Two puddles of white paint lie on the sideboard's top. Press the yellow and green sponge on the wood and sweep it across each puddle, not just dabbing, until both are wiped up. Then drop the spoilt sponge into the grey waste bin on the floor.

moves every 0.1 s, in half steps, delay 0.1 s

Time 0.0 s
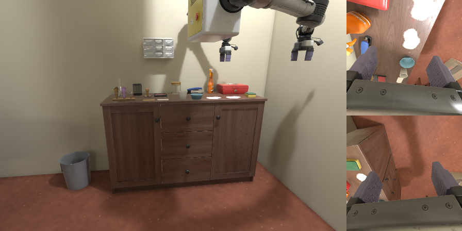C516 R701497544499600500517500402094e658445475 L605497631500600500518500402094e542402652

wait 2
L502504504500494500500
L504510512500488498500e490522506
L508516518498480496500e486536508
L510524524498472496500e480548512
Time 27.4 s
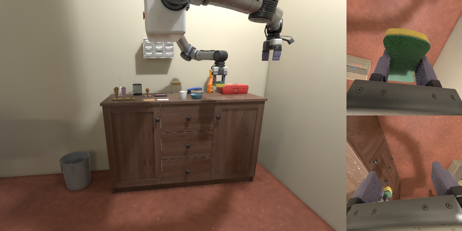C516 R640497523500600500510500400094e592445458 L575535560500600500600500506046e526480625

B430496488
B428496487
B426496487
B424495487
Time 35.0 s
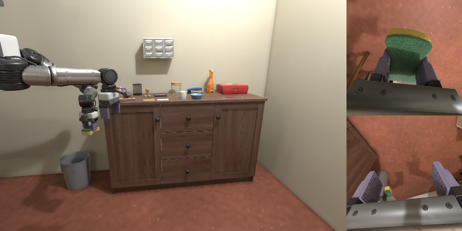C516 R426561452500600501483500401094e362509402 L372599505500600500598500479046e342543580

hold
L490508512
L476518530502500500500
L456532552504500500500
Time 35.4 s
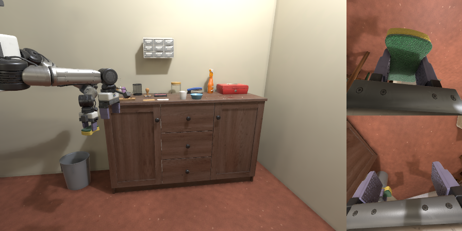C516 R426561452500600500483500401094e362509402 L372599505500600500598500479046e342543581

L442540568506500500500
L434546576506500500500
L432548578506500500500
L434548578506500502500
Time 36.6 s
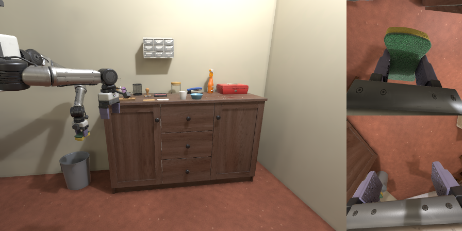C516 R426561452500600501483500401094e362509402 L333627551500599512598503479046e313528605

L432546578506500500500
L434546578506500500500
L434548578506500500500
L434548578506500500500
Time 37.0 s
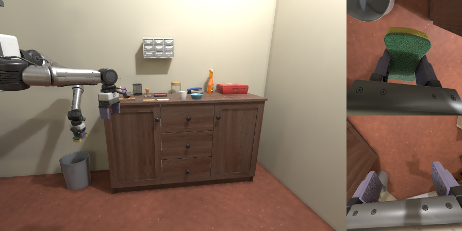C516 R426561452500600501483500401094e362509402 L318637568499599516598504480046e307526608

L432546576506500500500
L432546578506500500500
L432546578506500500500
L434550578506500502500e456526496
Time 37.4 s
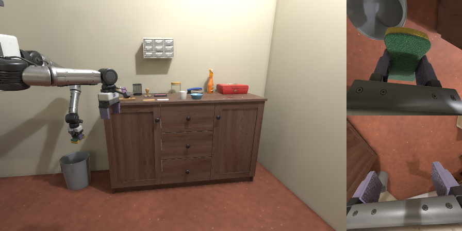C516 R426561452500600501483500401094e362509402 L304647584499598520598505480046e302527608

L438556574508500502500e440536492
L440566568508500500500e434550482
L448578558e432562472
L460588546502500500500e432576458
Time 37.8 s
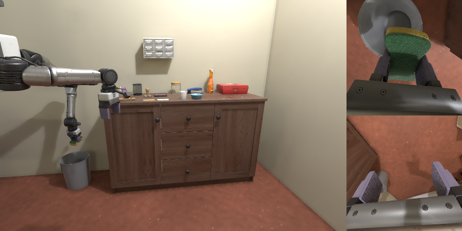C516 R426561452500600501483500401094e362509402 L291659600499597525598507480046e292535606

L470598536e438592440
L480600522e458600424
L490598510e486602414
L500578502e508586422
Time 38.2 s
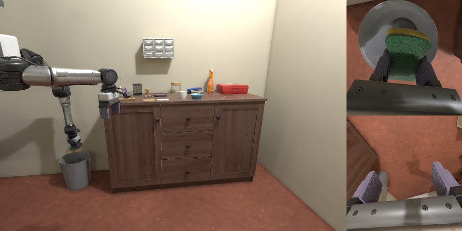C516 R425561452500600501483500401094e362509402 L283679608498597526598507480046e279553594

R502500500 L506554498
L508528500
L506510500
hold
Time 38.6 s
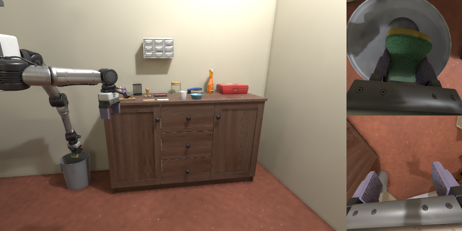C516 R426561452500600500483500401094e362509402 L283691608499597526598507480046e281567581

L500500500
L500500500500500500539
hold
hold
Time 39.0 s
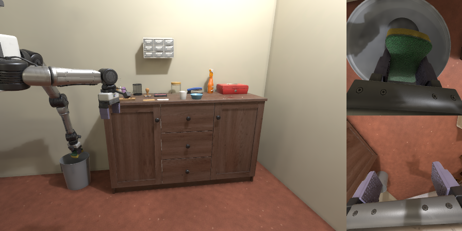C516 R426561452500600500483500401094e362509402 L283692609499597526598507480046e281567580

hold
hold
hold
hold
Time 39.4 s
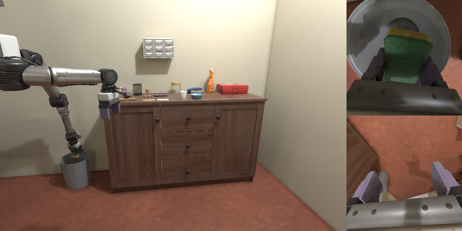C516 R426561452500600500483500401094e362509402 L283692609499597526598507480066e281567580

hold
hold
L500488496
L500468488
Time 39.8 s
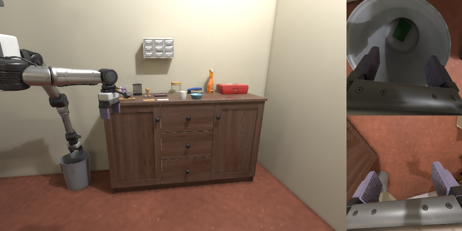C516 R426561452500600500483500401094e362509402 L283692609499597526598507480085e281567580

L500444484
L500428480
L504426478
L504432476
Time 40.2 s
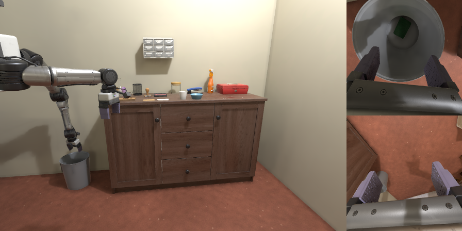C516 R426561452500600501483500401094e362509402 L283681605498597526598507480085e277555592

L502450480
L500466488
L500484494
L500494498
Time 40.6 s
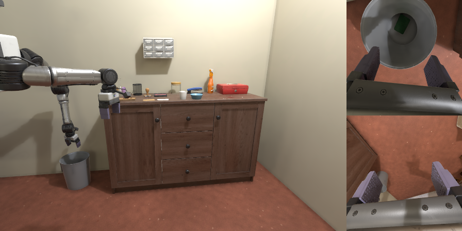C516 R426561452500600501483500401094e362509402 L284670601499597526598507480085e276544600

hold
hold
hold
hold
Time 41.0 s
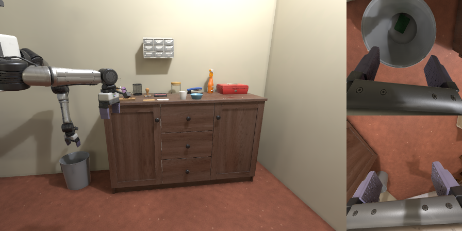C516 R426561452500600500483500401094e362509402 L284669601499597526598507480085e276544600

hold
hold
hold
hold
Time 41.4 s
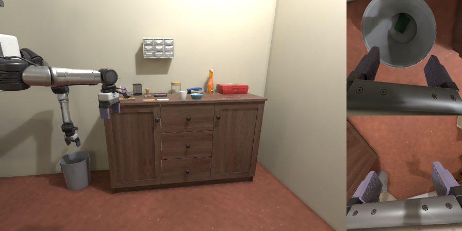C516 R426561452500600500483500401094e362509402 L284669601499597526598507480085e276544600

hold
hold
hold
hold
